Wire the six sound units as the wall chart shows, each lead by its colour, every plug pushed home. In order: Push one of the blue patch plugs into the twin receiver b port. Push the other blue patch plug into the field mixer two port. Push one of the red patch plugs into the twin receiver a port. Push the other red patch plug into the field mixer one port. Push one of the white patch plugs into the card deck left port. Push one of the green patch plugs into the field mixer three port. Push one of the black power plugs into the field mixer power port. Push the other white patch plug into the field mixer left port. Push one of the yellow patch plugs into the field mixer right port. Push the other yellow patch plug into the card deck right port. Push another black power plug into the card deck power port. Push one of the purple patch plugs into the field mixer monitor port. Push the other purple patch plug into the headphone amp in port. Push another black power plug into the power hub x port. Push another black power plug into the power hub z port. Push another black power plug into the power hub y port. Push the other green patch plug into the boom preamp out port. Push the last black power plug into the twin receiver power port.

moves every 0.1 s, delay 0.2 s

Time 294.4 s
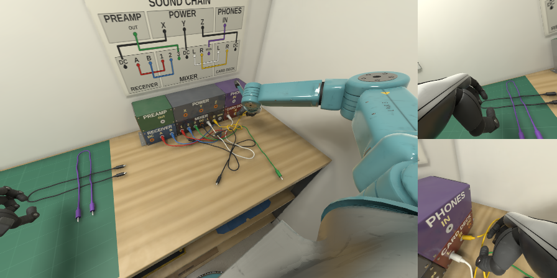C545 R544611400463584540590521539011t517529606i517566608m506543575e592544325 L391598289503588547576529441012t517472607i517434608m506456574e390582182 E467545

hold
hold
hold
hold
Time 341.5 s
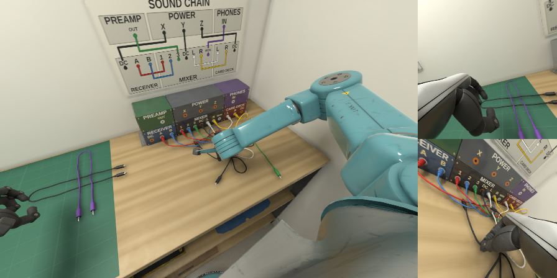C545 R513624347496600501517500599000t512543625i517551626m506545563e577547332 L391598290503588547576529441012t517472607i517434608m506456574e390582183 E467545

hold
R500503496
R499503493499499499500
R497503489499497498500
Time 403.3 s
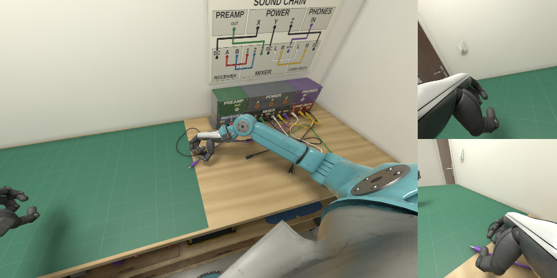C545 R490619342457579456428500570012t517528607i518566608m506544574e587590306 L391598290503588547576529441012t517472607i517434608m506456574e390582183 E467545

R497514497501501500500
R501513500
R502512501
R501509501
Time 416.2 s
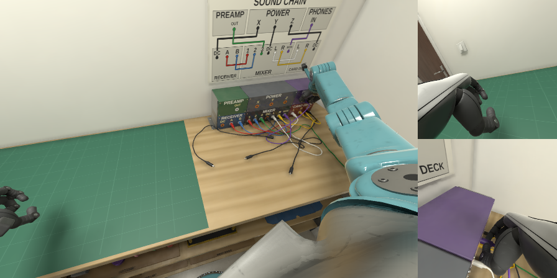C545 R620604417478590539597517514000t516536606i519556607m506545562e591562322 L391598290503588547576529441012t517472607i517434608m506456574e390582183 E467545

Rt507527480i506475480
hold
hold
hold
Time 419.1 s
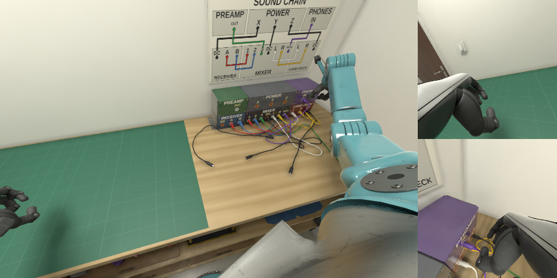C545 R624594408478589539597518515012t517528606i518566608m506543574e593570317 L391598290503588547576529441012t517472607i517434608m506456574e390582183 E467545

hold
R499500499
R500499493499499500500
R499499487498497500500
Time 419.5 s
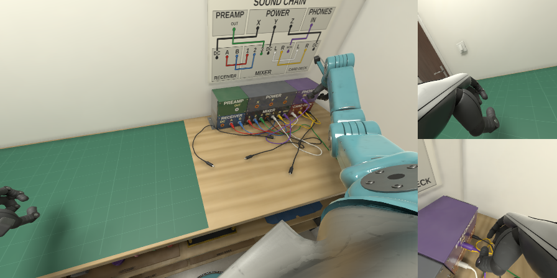C545 R624594408479590539598517514012t517528606i518566608m506543574e592570318 L391598290503588547576529441012t517472607i517434608m506456574e390582183 E467545

R497500483495492498500
R492502482491487496500
R487504482488483495500
R483506481486480493500
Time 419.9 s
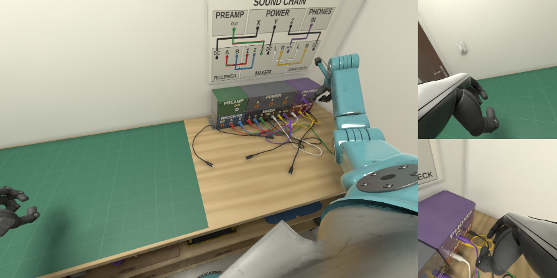C545 R623594402478592532596516521012t517528606i518566608m506543574e595573314 L391598290503588547576529441012t517472607i517434608m506456574e390582183 E467545

R480507482485478491500
R478508483485478490500
R477509485487478490500
R476509486488478489500
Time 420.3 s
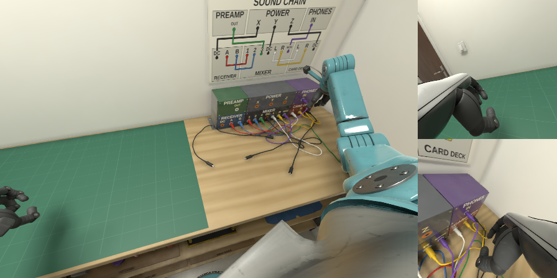C545 R617597394482598510589512543012t517528606i518566608m506543574e597575311 L391598290503588547576529441012t517472607i517434608m506456574e390582183 E467545

R475510486488478487500
R475511487489478487500
R474512488491478486500
R474512488492478486500
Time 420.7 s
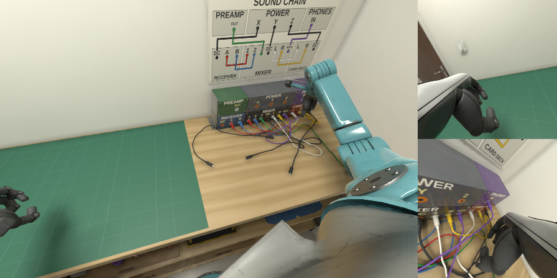C545 R606601386504599486570508571012t517528606i518566608m506543574e599577308 L391598290503588547576529441012t517472607i517434608m506456574e390582183 E467545

R473512488493478485500
R473513489495478484500
R473515489496479484500
R474517489497479485500
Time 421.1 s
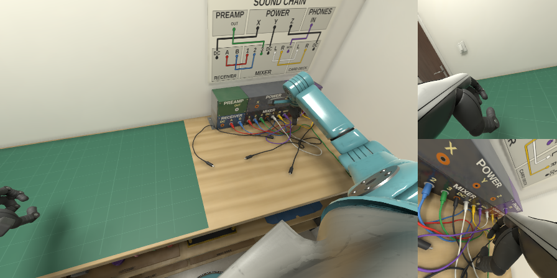C545 R597606381528594480548504588012t517528606i518566608m506543574e601578305 L391598290503588547576529441012t517472607i517434608m506456574e390582183 E467545

R477516491498482487500
R481515493499487490500
R487514495500493495500
R492513497
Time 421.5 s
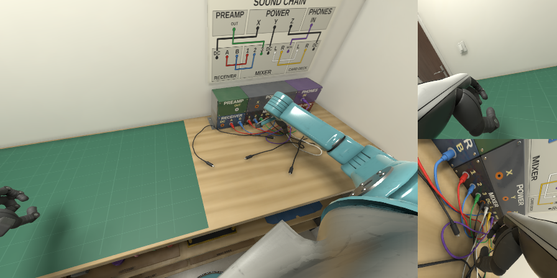C545 R586613377556582490517500598012t517528606i518566608m506543574e602580302 L391598290503588547576529441012t517472607i517434608m506456574e390582183 E467545

R496508499
R498504500
hold
hold
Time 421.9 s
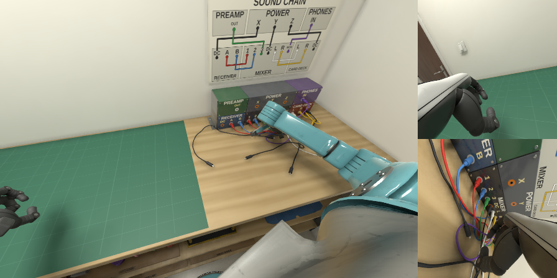C545 R583617376558581492513500599012t517528606i518566608m506543574e601582302 L391598290503588547576529441012t517472607i517434608m506456574e390582183 E467545

hold
R495501501499501500500t501501501
R489502501499502500500t501505499i501495498m500500499
R486507502500503500500t500502500i500498500m500501500
R487512503500504500500t500504499i500496499m500500499
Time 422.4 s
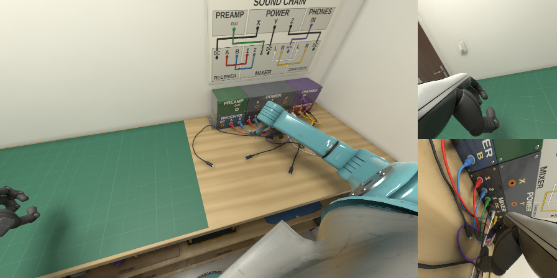C545 R582617376558581492514500599012t517528606i518566608m506543574e600583302 L391598290503588547576529441012t517472607i517434608m506456574e390582183 E467545

R491514502500503500500t501511496i502490496m500500497
R494513500500502500500t500499500i500499500m500500501
R497512500t501504498i501495498m500500499
R498511500t500495503i499505503m500500502e499501500
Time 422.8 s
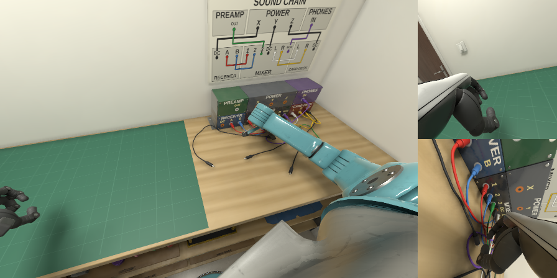C545 R577621377558581489519501598006t518532605i518562607m506544573e593587304 L391598290503588547576529441012t517472607i517434608m506456574e390582183 E467545

R499509500i499504502
R499509500t499496502i499505503
R500509500
R500504500i499502501
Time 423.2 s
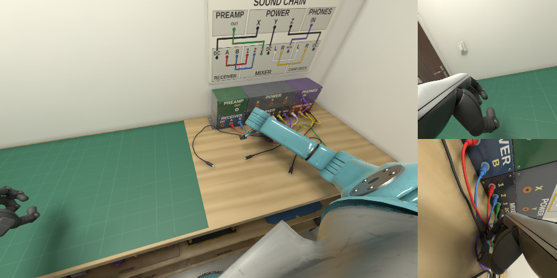C545 R576626377558581488520500598004t518533606i518561607m506543574e592587305 L391598290503588547576529441012t517472607i517434608m506456574e390582183 E467545

R500504500t500499500
hold
hold
Rt500504501i500496501
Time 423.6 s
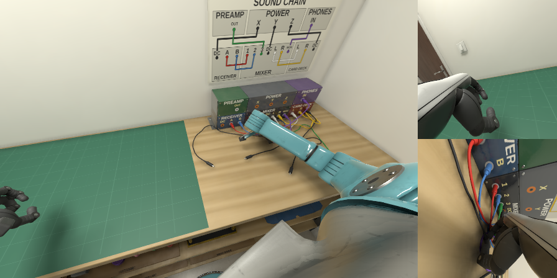C545 R575627377558581488520500598006t517532606i518562607m506543574e592588304 L391598290503588548576529441012t517472607i517434608m506456574e390582183 E467545

hold
Ri501495500
Rt501503500i501494500
Rt501501498i501496498
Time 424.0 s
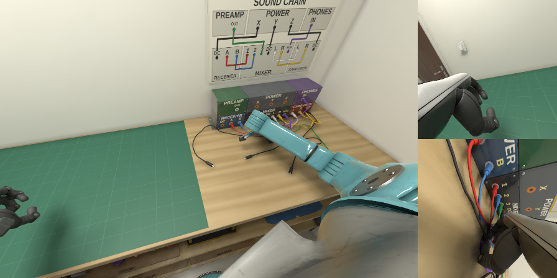C545 R575627377558581489520500598003t517534607i518560608m506543574e592588304 L391598290503588547576529441012t517472607i517434608m506456574e390582183 E467545

Rt502510494i503488493m500500498
Rt502518488i504482487m500500497
Rt503520487i504480486m500500497
R499503498m500500497
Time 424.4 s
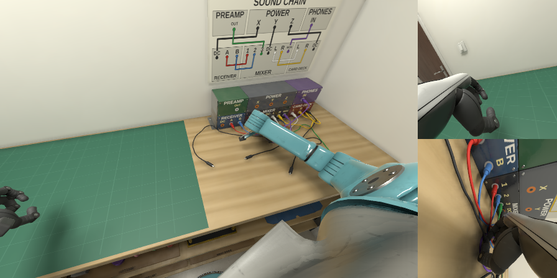C545 R576627377558581489520499598001t518535606i519558608m506543574e592588304 L391598290503588547576529441012t517472607i517434608m506456574e390582183 E467545

R500498499t503520487m500500497
R501493499m500500497
R501488500t502521486i505479486m500500497
R500485500t501518489i504482489m500500497
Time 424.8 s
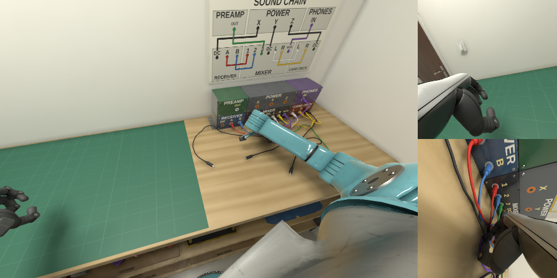C545 R575627377558581488520500598000t519535606i518558608m506544569e592588304 L391598290503588547576529441012t517472607i517434608m506456574e390582183 E467545

R500483500t500514492i503486492m500500497
R500486500t500510494i502489494m500500497
R500493500m500500497
Rm500501498
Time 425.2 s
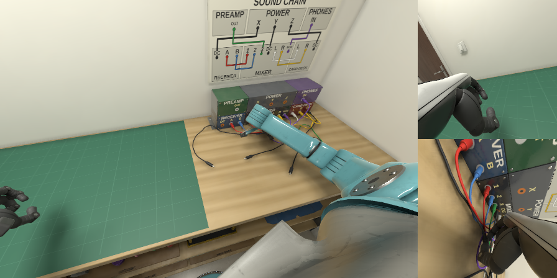C545 R575621377558581488520500598000t519535607i518558608m506544566e593586305 L391598290503588547576529441012t517472607i517434608m506456574e390582183 E467545

hold
hold
R499493500499500500500
R498487500498499500500
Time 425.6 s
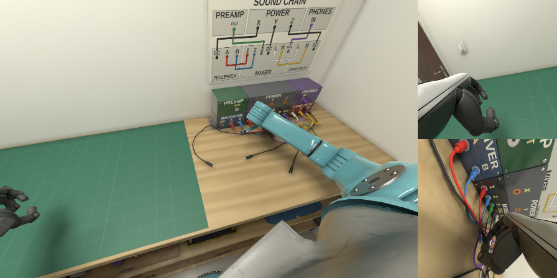C545 R575619377558581488520501598001t519535607i518558608m506544563e593586306 L391598290503588547576529441012t517472607i517434608m506456574e390582183 E467545

R497484501494496501500
R496484501489492501500
R496483502485489501500
R496483502482486502500
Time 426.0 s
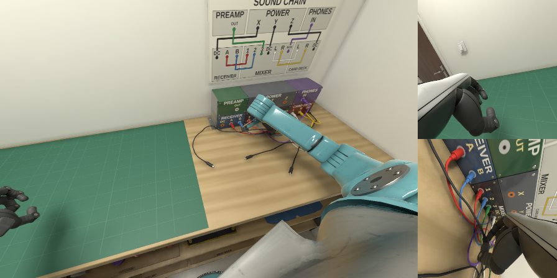C545 R574614377558580485515507599001t519535607i518558608m506545563e593584307 L391598290503588547576529441012t517472607i517434608m506456574e390582183 E467545

R496484503482484503500
R496486503484483504500
R496487503486482505500t500511493i502488493
R496488504487481506500
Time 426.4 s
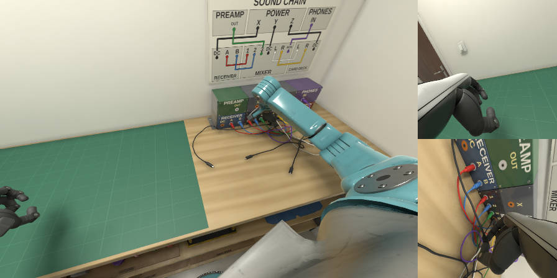C545 R573607377559578478493532595001t519535607i518558608m506545563e592579312 L391598290503588547576529441012t517472607i517434608m506456574e390582183 E467545

R497489504488480507500t501514492i503487492
R497489504490480507500t501516491i503485491
R497490504492479508500t501518489i504483489
R497491504493479508500t501520487i504481487
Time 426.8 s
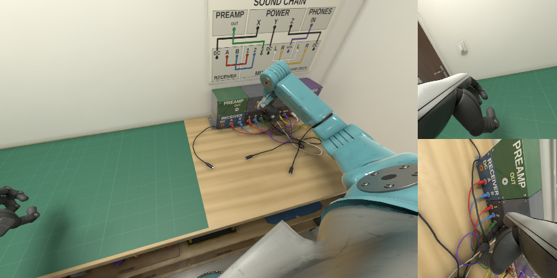C545 R571602379558579480468546583001t519535607i518557608m506545563e592574315 L391598290503588547576529441012t517472607i517434608m506456574e390582183 E467545

R497491504495478509500t502522486i505480486
R497492504497478509500
R497493504499478509500
R498493504500478510500i505480485
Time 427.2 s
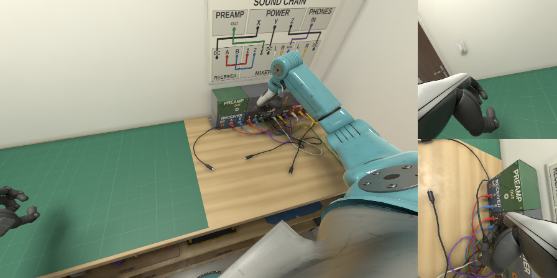C545 R569598381552585491435547560001t519535607i518557608m506545563e594571316 L391598290503588547576529441012t517472607i517434608m506456574e390582183 E467545

R498493505502479510500
R498493505504479510500
R497494505505479510500t501520487i504481487
R497494505507479510500t500517489i503484489
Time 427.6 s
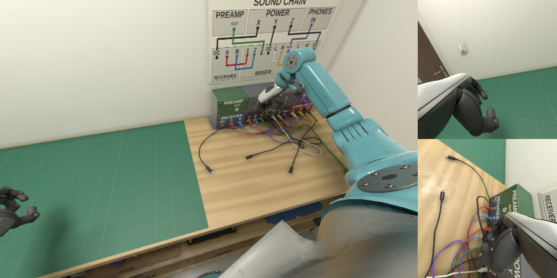C545 R568595384542591506415537538001t519535607i518557608m506545563e596569315 L391598290503588547576529441012t517472607i517434608m506456574e390582183 E467545

R497494505508480510500t500513492i503487492m500501499
R497494505509480510500t499510494i501489494
R498495506511481509500
R498496507512482509500
